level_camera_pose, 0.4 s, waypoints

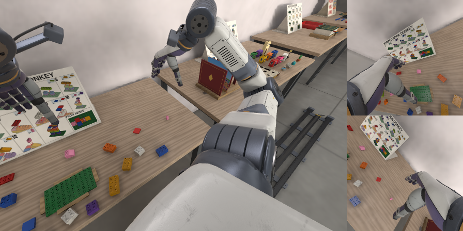R -26 266 459, 0 100 0, -84 0 55, 96, tips 15 -12 123, 21 106 124, 4 106 125, -13 107 122, -28 104 102. L -332 239 254, 0 100 0, 84 0 -55, 96, tips 15 12 123, 21 -106 124, 4 -106 125, -13 -107 122, -28 -104 102. Base. Head -57 45. Camera 1313, 0 71 71, 100 0 0
R493566365500600500416500555096t500500500i500500500m500500500r500500500l500500500 L417560313500600500584500445096t500500500i500500500m500500500r500500500l500500500 B500500500 E500500

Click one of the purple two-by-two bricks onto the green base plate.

R493569365500600500416500555096 L417562313500600500584500445096
